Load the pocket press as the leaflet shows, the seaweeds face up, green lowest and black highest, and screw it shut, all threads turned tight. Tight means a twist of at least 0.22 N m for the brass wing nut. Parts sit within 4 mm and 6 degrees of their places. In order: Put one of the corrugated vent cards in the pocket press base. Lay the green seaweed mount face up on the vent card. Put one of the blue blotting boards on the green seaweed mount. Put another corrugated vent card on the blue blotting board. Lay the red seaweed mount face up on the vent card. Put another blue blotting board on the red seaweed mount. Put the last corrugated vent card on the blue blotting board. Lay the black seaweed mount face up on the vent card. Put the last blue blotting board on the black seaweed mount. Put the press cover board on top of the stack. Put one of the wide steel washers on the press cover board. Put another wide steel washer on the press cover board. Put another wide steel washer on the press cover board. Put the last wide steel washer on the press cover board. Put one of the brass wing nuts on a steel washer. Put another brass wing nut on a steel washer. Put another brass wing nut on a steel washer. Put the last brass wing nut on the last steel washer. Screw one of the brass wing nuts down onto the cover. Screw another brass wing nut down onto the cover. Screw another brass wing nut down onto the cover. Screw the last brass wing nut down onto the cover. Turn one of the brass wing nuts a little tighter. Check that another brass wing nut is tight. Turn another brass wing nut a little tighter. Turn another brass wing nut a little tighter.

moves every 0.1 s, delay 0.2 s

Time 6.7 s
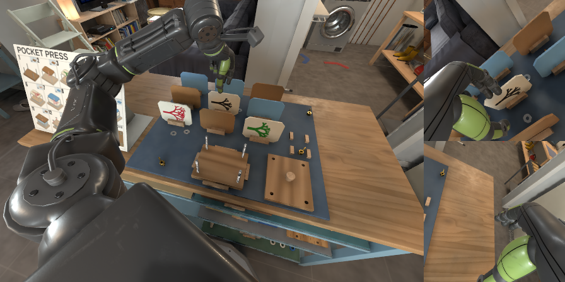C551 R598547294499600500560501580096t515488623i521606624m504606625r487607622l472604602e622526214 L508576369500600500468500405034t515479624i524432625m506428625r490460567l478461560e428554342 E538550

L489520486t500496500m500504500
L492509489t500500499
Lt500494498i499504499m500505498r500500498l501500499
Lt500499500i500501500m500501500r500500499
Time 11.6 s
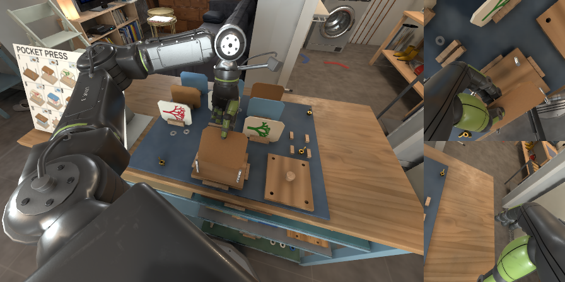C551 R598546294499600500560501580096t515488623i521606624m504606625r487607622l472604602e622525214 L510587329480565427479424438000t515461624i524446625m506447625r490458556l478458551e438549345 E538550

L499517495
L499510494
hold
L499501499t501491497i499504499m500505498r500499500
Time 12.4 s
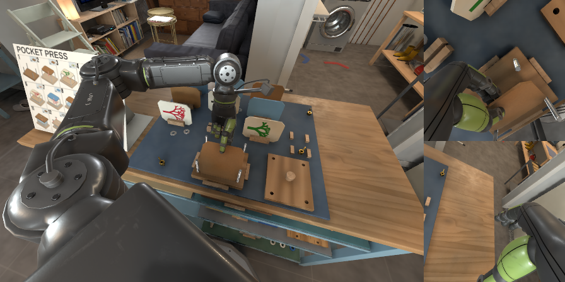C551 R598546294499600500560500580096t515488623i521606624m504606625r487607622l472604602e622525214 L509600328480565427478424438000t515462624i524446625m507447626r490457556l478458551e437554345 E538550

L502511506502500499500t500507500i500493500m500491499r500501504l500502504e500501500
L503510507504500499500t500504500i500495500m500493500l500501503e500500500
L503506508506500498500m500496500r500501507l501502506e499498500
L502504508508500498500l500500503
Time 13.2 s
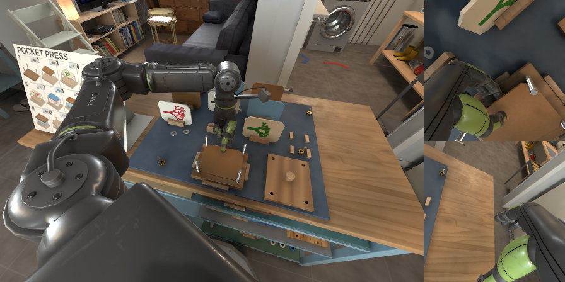C550 R598547294499600500560500580096t515488623i521606624m504606625r487607622l472604602e622525214 L511608335482573435476432431015t515468624i524438625m506438625r490460564l478460557e437555345 E538550

Ll500500501
hold
Ll501501501
hold
L499493499502499500500t500502500i500497500m500498500
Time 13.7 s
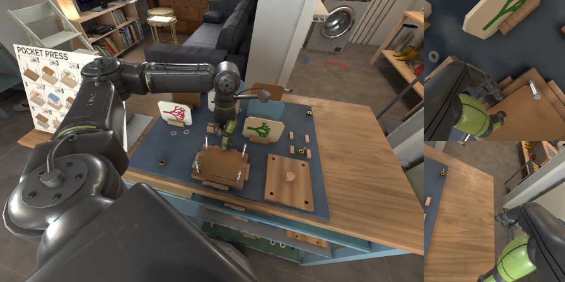C551 R598547294499600500560501580096t515488623i521606624m504606625r487607622l472604602e622525213 L512608336483576438475436428015t515468624i524438625m506438625r490460566l478460559e437555345 E538550

L499482498505499499500
L499468498509500498500
L499457498513500497500
L502453498515499496500
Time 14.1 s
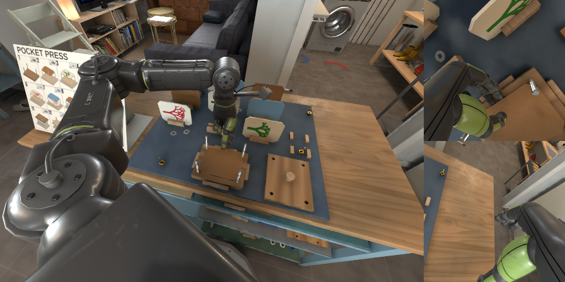C551 R598547294499600500560501580096t515488623i521606624m504606625r487607622l472604602e622525213 L511601336485581443475441423019t515470624i524436625m506436625r490460566l479461560e436552344 E538550

L505453499516499496500
L514461504517499496500
L526475510518499496500
L536490515518499496500e532490507
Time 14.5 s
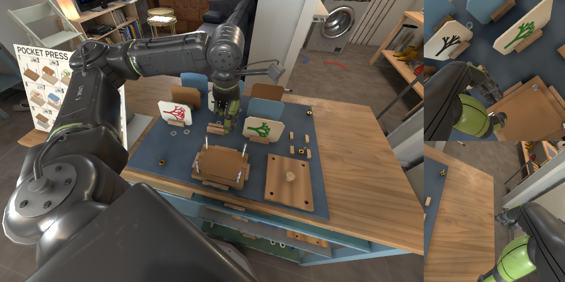C550 R598547294500600500560500580096t515488623i521606624m504606625r487607622l472604602e622525214 L513584337490592461473460412020t515470624i524435625m506436625r490460566l479461560e436546345 E538550

L543498519518498495500e537492506
L545503520517499495500e540496504
L545507519516499496500e540500503
L537510516511499497500
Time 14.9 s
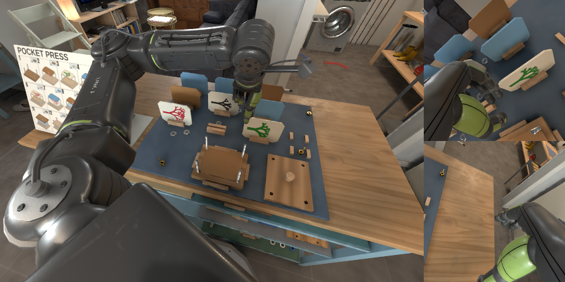C551 R598547294499600500560501580096t515488623i521606624m504606625r487607622l472604602e622525214 L529581345496599486474486405020t515470624i524435625m506436625r490460566l479461560e449541347 E538550

L526512512506500498500
L514511507
L505505503
hold
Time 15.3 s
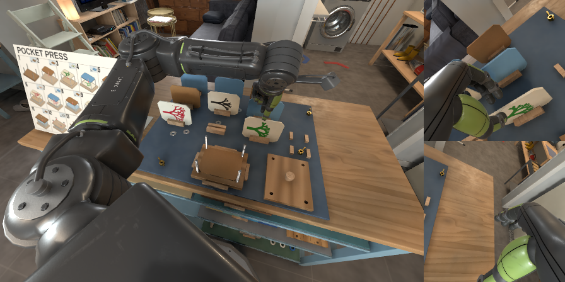C551 R598547294499600500560501580096t515488623i521606624m504606625r487607622l472604602e621525213 L544586352499600500474500404020t515470624i524435625m506436625r490460566l479461560e463543348 E538550

hold
hold
L500509499
L500519499500499499500t500496500i500504500m500505500
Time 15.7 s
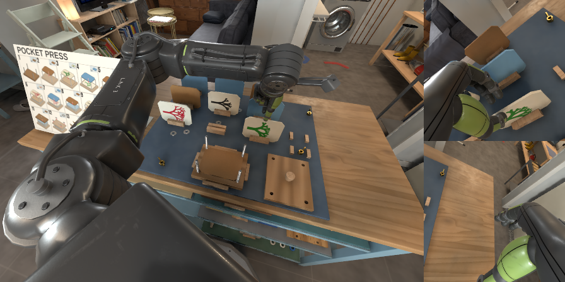C551 R598547294499600500560500580096t515488623i521606624m504606625r487607622l472604602e622525213 L544586353500600500474500403020t515470624i524435625m506436625r490460566l479461560e463543348 E538550

L500523499
L499519499i500504500m500505500
L499511499t500497500i500504500m500505500
Lt500497500i500504500m500505500
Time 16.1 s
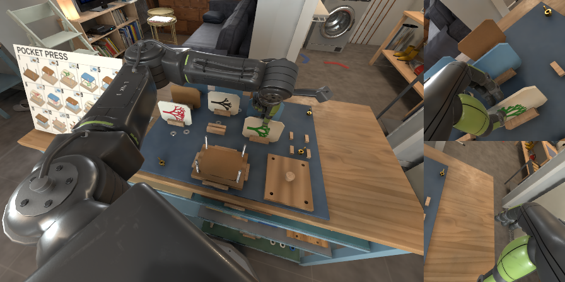C551 R598547294499600500560501580096t515488623i521606624m504606625r487607622l472604602e621525213 L545594353500600500475500403013t515467624i524439625m506440625r490460566l479461560e463546348 E538550

Li500504500m500505500
Lt500497500i500504500m500505500
Lt500497500i500504500m500504500
Lt500499500i500505500m500501500
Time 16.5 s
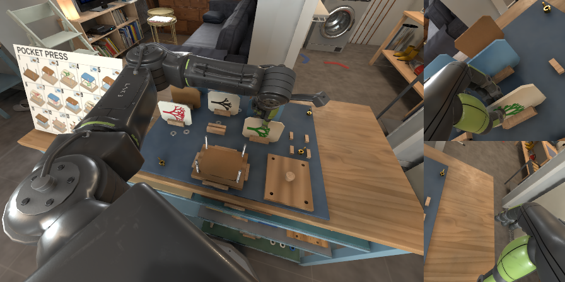C551 R598547294499600500560501580096t515488623i521606624m504606625r487607622l472604602e621525213 L545596353500600500475500403004t515464624i524444625m507446626r490460566l479461560e463548348 E538550

Lt500501500i500505500
Lt500495498i499501499m499504498
L499498499t501489497i499502498m499506497r500500497l500500498
L499488499t501484495i498503498m499508497
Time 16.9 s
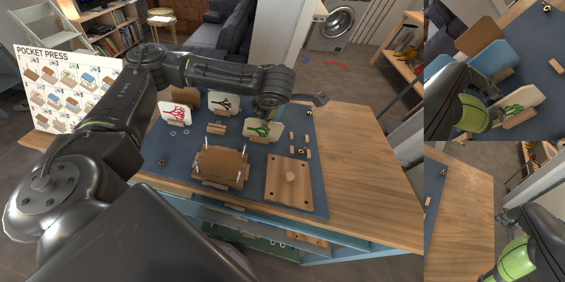C551 R598547294499600500560501580096t515488623i521606624m504606625r487607622l472604602e621525213 L545596353500600500475500403002t515465624i524448626m506447626r490460566l479461560e463548348 E538550

L500477499t501486495i499504498m500507496l501500497
L500466499t501487496i499505498m500508496r500500497e500482499
L498461499499500500500l501499497e500479498
L492459499495500502500i499506498r500500497e496480498
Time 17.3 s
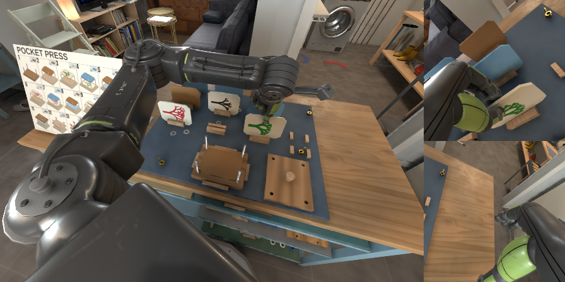C551 R598547294499600500560501580096t515488623i521606624m504606625r487607622l472604602e621525213 L545588353500600500475500403000t516461624i523446625m507448625r490460562l479461557e463544348 E538550

L485464498490500503500r500500497l500500498
L479477496486500504500l500500498
L475489495483500505500r499499497l500500498
L473497495482500505500
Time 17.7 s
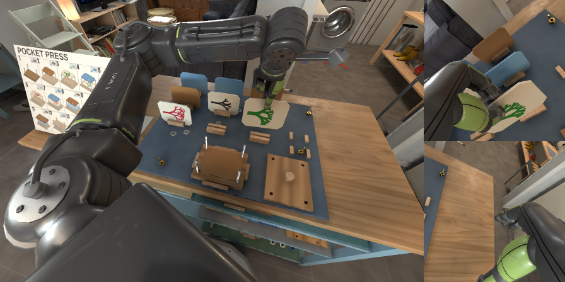C550 R598547294499600500560500580096t515488623i521606624m504606625r487607622l472604602e621525213 L540574352498599490475490404000t516461624i524446625m507448626r491460559l479460554e461538348 E538550

L473501493481500505500
L473503491481500505500m498508496r500499499l500499499
L474504488482500505500
L474506483482500506500e483500498
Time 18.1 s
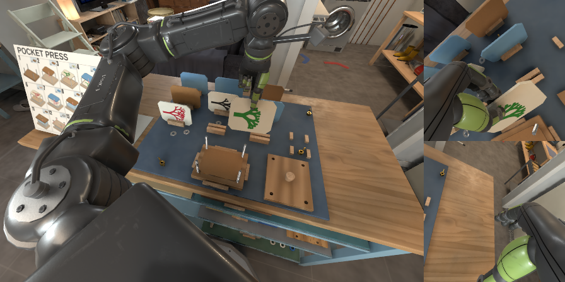C551 R598547294499600500560501580096t515488623i521606624m504606625r487607622l472604602e622525213 L529574348491593463476462410000t516461624i524447625m507448626r490459557l479460552e454539347 E538550

L474508479482501506500r500499499l500499499e482498497
L475508475482500505500e482503497
L476510472482500505500
L480509475485500504500
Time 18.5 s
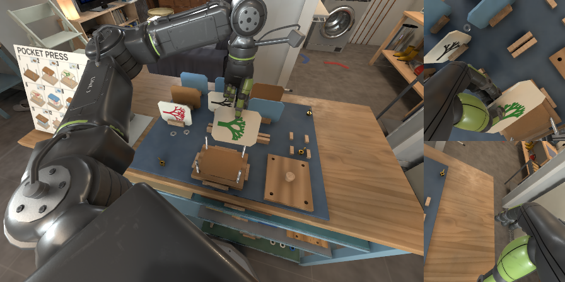C551 R598547294499600500560501580096t515488623i521606624m504606625r487607622l472604602e622525213 L518576340484579440479438424000t516462624i524446625m505448625r490458556l478459551e447540347 E538550

L486506481489500503500
L493502490
hold
hold
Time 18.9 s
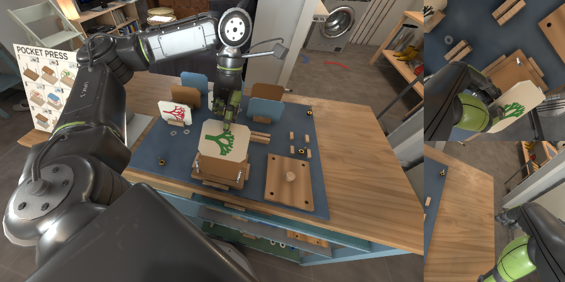C551 R598546294499600500560501580096t515488623i521606624m504606625r487607622l472604602e622525213 L510579330481565426483424438000t516462624i524446625m505448625r490458556l478458551e441544346 E538550

L500499499
L500500499500501500500
L500504498500504497500
L500509498501506495500t499488495r499499500
L500516498502505495500
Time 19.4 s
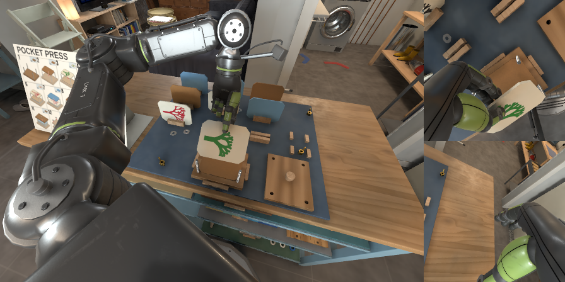C551 R598547294499600500560501580096t515488623i521606624m504606625r487607622l472604602e622525213 L510579330480565426482424438000t516462624i524446625m505448625r490458556l478458551e440544346 E538550

L499523498501503497500
L499527498
L499526498
L500521497
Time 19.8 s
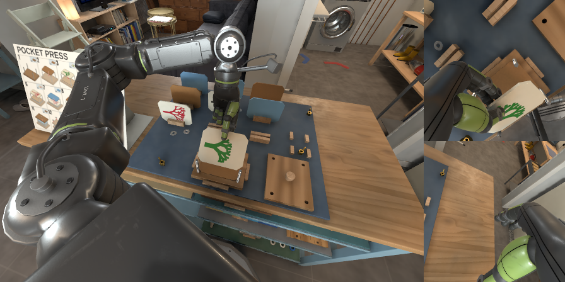C551 R598546294499600500560500580096t515488623i521606624m504606625r487607622l472604602e622525214 L510588329479567429474426438000t515462624i524447625m505448625r489457556l478458551e438547345 E538550

L499516497
L499511496
L499507495
L499503496
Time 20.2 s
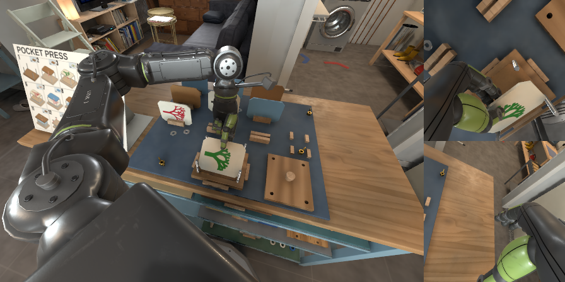C551 R598547294499600500560501580096t515488623i521606624m504606625r487607622l472604602e622525213 L510597328479567429474426438000t515462624i524447625m505448625r489457556l478458551e437551345 E538550

Lt500491497i499504498m500506497
L499503501t500497499i500501499m500502499
L499507504t500501500i500499500m500499500
L500511506t500503500i500497500m500497500
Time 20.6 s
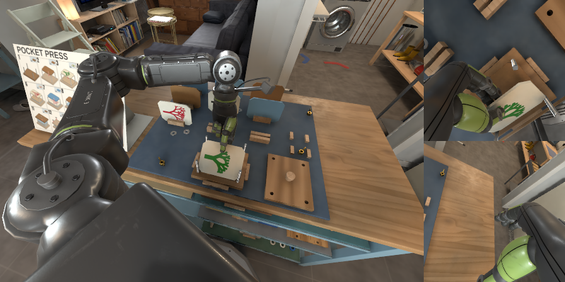C551 R598546294499600500560501580096t515488623i521606624m504606625r487607622l472604602e622525213 L510598328479567429474426438000t515462624i524447625m506448625r489457556l478458551e436552345 E538550

L502512506501500499500t500505500i500495500m500495500
L502512506502500499500t500507500i500492500m500490499r500502503l500502504e500502500
L502511506504500499500t500504501m500492500r501503504l500501503
L502509507506500498500i500497500r500501505l501502506
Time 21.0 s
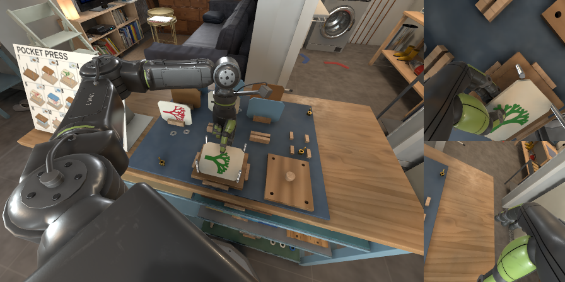C551 R598547294499600500560501580096t515488623i521606624m504606625r487607622l472604602e622525213 L510604330480568429473427438008t515466624i524443625m506444625r489457556l478458551e436554345 E538550

L502505508507500498500r500500503
L502502508508500498500m501499500r500500502l500500503
L502501507508500498500m501498501r500500502l500500502
L501500504505500498500i500499501m501498501r500500502
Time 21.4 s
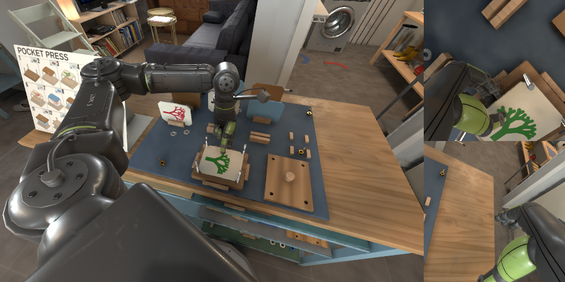C551 R598547294499600500560500580096t515488623i521606624m504606625r487607622l472604602e622525213 L511608334481574435472433432016t515469625i524438625m506439625r490459562l479461557e436555345 E538550

Lr500500502
Lr500500502l501500501
Lr500500502l501500501
hold
Lm499500500
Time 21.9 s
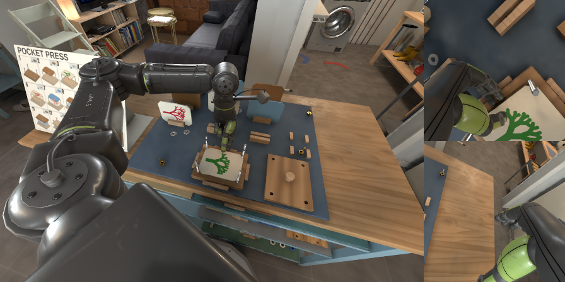C551 R598547294499600500560501580096t515488623i521606624m504606625r487607622l472604602e622525213 L512608336482578440470437428017t515469625i524437626m507438625r490459565l479461559e436555344 E538550

L500500498
hold
hold
Lm501499500
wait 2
L500489499504499499500t500502500i500498500m500496501
L499476498507499499500
L499464498510499498500m500498500
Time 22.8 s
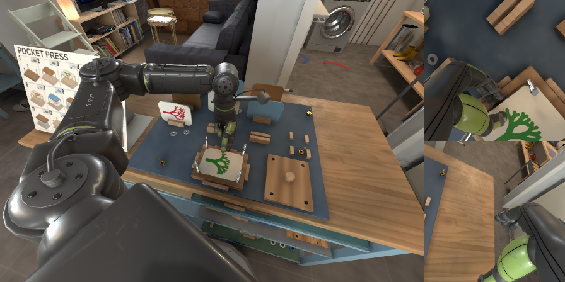C551 R598547294499600500560501580096t515488623i521606624m504606625r487607622l472604602e622525213 L512609336482578440470437428016t515469625i524438626m507438625r490459565l479461559e436555344 E538550

L500457498512498497500e497481499
L502453500515498496500e501477499
L506453505516498497500
L516464516515498497500
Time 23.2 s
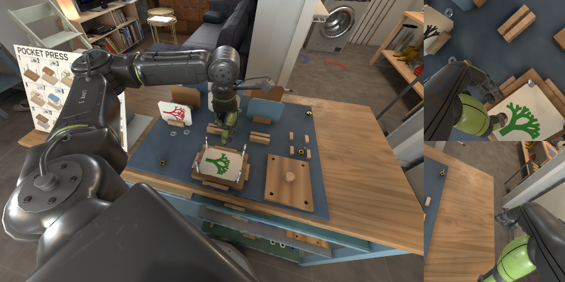C551 R598547294499600500560501580096t515488623i521606624m504606625r487607622l472604602e622525213 L512595336487586451470449419021t515471625i524436626m507435625r490459565l479461559e434549344 E538550

L527479527514498497500
L533492534512498497500
L535499535511499497500
L535502536511499497500
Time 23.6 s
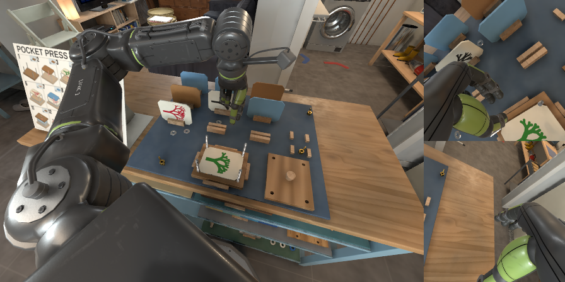C550 R598546294500600500560500580096t515488623i521606624m504606625r487607622l472604602e622525214 L519580344492595471471470409021t515471625i524436626m507435625r490459565l479461559e441541345 E538550

L535502536511499497500e528499504
L535502536511498497500e529499503
L535503535510498497500e529501502
L533507534509499497500e529504501
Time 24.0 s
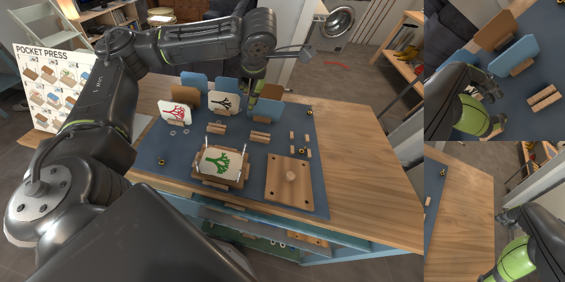C551 R598546294499600500560501580096t515488623i521606624m504606625r487607622l472604602e621525213 L534580360496599486472485405021t515471625i524436626m507435625r490459565l479461559e452541347 E538550

L530509532508499498500e528505500
L523512524e522506499
L515511515502500499500
L506507507
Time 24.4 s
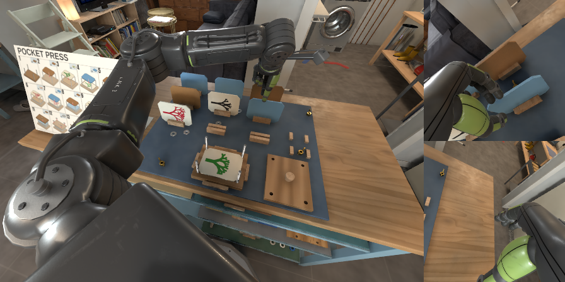C551 R598547294499600500560500580096t515488623i521606624m504606625r487607622l472604602e621526213 L549584376499600499474499403021t515471625i524436626m507435625r490459565l479461559e467543348 E538550

hold
hold
hold
L499510500
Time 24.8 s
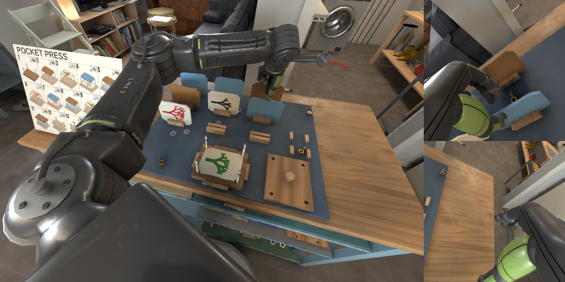C551 R598547294499600500560501580096t515488623i521606624m504606625r487607622l472604602e621525213 L552586379500600500474500403021t515471625i524436626m507435625r490459565l479461559e468543348 E538550

L499520500t500493500i500506500m500505500
L499523500
L499519499t500493500i500507500m500505500
L499511499t500494500i500507500m500505500
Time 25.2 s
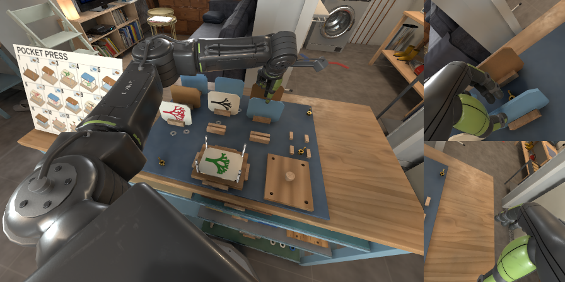C551 R598547294499600500560500580096t515488623i521606624m504606625r487607622l472604602e621525213 L552590379500600500474500403019t515470625i524437626m507436625r490459565l479461559e468546348 E538550

L499503499t500494500i500507500m500505500
Lt500494499i500507499m500505500
Lt500499499i499502499m500505500
Lt500497499i499503499
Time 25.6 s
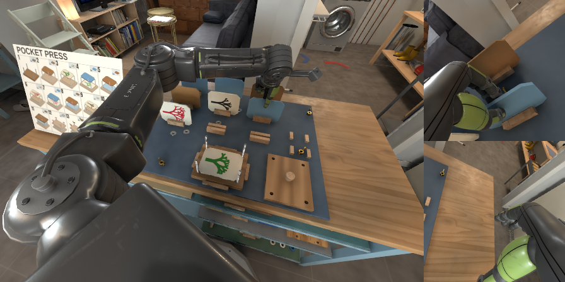C551 R598547294499600500560501580096t515488623i521606624m504606625r487607622l472604602e621525213 L552596379500600500474500403004t515462625i524445626m507443625r490459565l479461559e468548348 E538550

Lt501490497i498506498m499502498
Lt501484495i498508497m499503497r500500497l500500497
Lt502480493i498509496m499505496
L499497499t502482494r500500497l501500497
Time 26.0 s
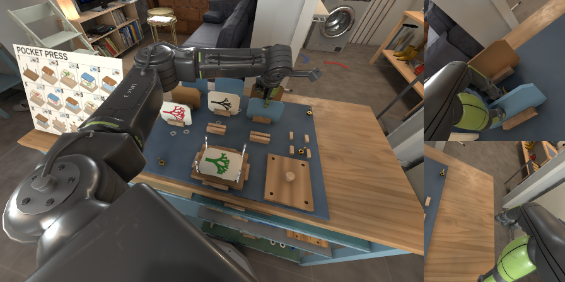C551 R598547294499600500560501580096t515488623i521606624m504606625r487607622l472604602e621525213 L551596379500600500474500403002t515463625i524446626m507446626r490459565l479461559e468548348 E538550

L499487499i498510497r500500497l501499498
L499476500m500506497l501499498
L499465500i497511496r500500497l500500498e503483499
L498459498499500500500r500499497l500500498e501479498
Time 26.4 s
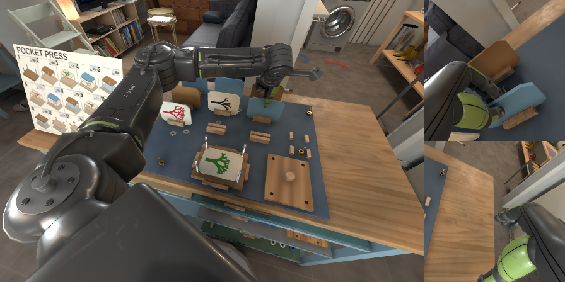C551 R598547294499600500560501580096t515488623i521606624m504606625r487607622l472604602e621525213 L551594379500600500474500403000t515460625i525446626m506445625r490459562l479461556e468548348 E538550

L489462489494500502500
L478470481488500503500i497508497m499507497r500499497l500499498
L470482475484500504500
L466494472482500505500
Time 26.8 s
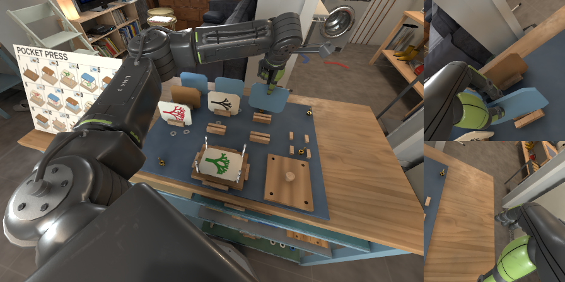C551 R598547294499600500560501580096t515488623i521606624m504606625r487607622l472604602e621525213 L548578376498600494474494404000t514461625i525447626m507444625r490459558l479460553e465539347 E538550

L465501470481500506500i498510496r500499499l500499499
L466502469480500506500e479502500
L467503468480500506500e478502499
L467503466481500505500
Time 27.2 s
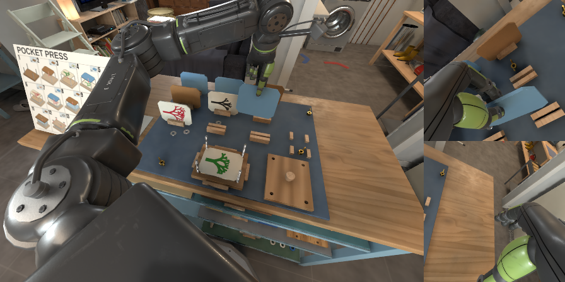C551 R598547294499600500560501580096t515488623i521606624m504606625r487607622l472604602e622525213 L534575363492595469476468409000t514460625i525447626m506444625r490458556l478459552e457540347 E538550

L468505461481500505500
L469506458481500506500
L471507457481500506500
L473507459483500505500
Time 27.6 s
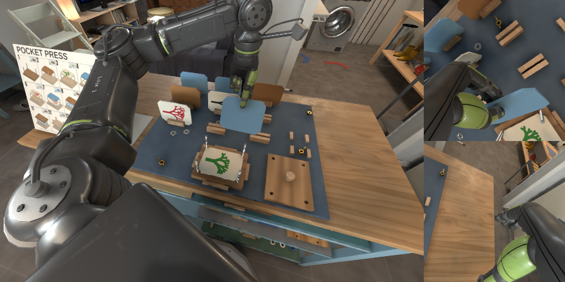C551 R598546294499600500560501580096t515488623i521606624m504606625r487607622l472604602e622525213 L521576347486582444479442421000t514461625i525447626m506444625r490458556l478458551e448542347 E538550

L479506467486500504500
L486504476490500503500
L493502487
L498500495498500501500
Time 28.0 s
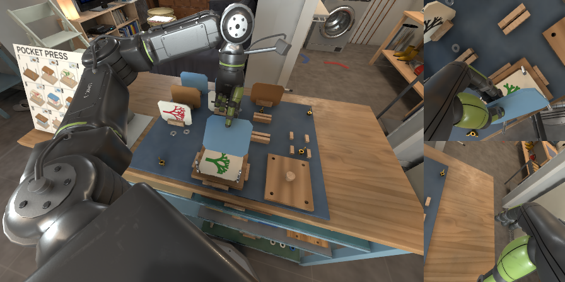C551 R598546294499600500560501580096t515488623i521606624m504606625r487607622l472604602e622525213 L512578333481568429482427435000t514461625i525447626m506444625r490458556l478458551e442545346 E538550

L500499499
hold
Lt504483494i497509497m499508496
hold
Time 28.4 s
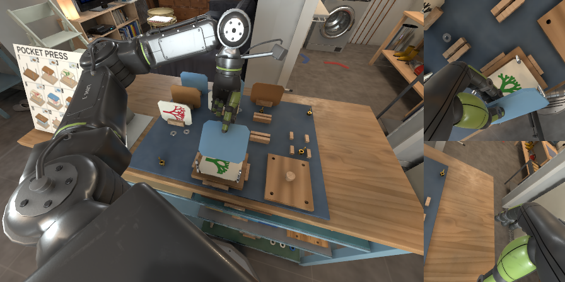C551 R598546294499600500560501580096t515488623i521606624m504606625r487607622l472604602e622525213 L510579330480564426483423438000t514461625i525447626m506444625r490458556l478458551e441546346 E538550

L499501499501498502500
L499503498503496505500e502492500
L499509497504494507500
L500516497504494508500e506494501
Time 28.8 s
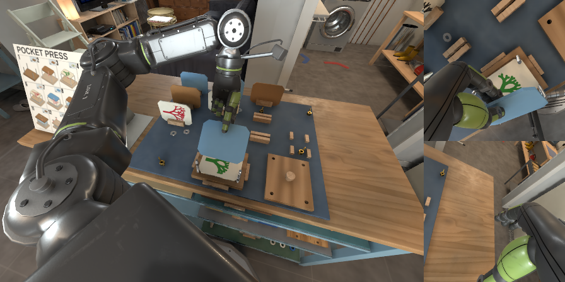C551 R598546294499600500560501580096t515488623i521606624m504606625r487607622l472604602e622525213 L510580330480564426486423437000t515461625i525447626m506444625r490458556l478458551e441545346 E538550

L500522497503496506500
L500526497
L499526497
L499521498
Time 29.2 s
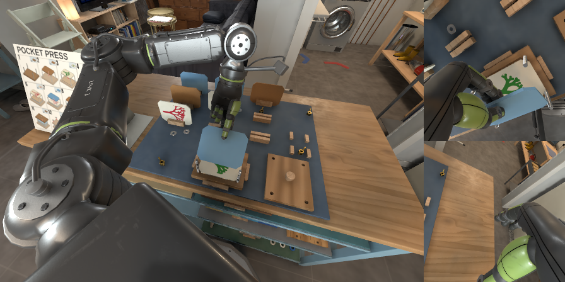C551 R598546294499600500560500580096t515488623i521606624m504606625r487607622l472604602e622525214 L510586329479566428497426433000t515461625i525447626m506444625r490458556l478458551e443544346 E538550

L498515497
L498510495
L499505495
hold
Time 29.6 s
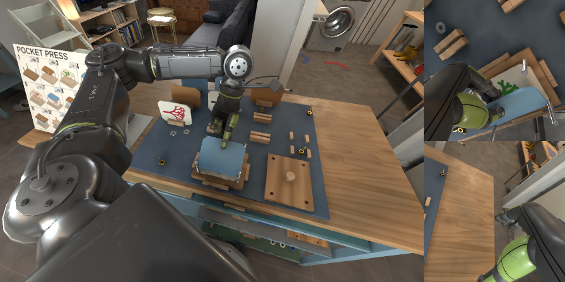C551 R598547294499600500560501580096t515488623i521606624m504606625r487607622l472604602e622525213 L510596328479566428498426433000t515461625i525447626m506444625r490458556l478458551e442548346 E538550

L500501499t502491497i498505498m500504498
L501503502t501500500i500499500m500501500
L502506504t500502500i500497500m500498500
L502508504t500504500i500496500m500496500
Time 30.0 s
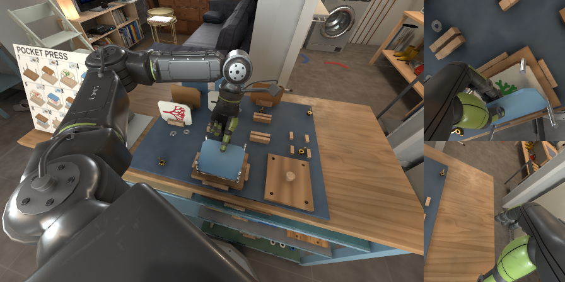C551 R598547294499600500560501580096t515488623i521606624m504606625r487607622l472604602e622525213 L509597327479566428498426433000t514461625i525447626m506444625r490458556l478458551e442549346 E538550

L502510505t501509499i501491499m500491499r500501502l500501501
L502511505501500500500t501508499i499491499m500491499r500503503l500502504
L502510505503500499500t500504500i499494500m500494500r500502506l500501503
L502509506504500499500i499498500m500499500r500501504l501502503
